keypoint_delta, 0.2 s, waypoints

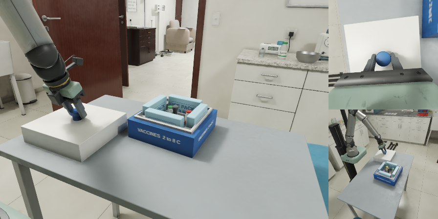R -279 309 656, 16 92 35, 91 1 -42, 42. Camera 1190, 1 40 91, 100 -3 0

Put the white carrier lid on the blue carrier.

R500500500509500495491500504
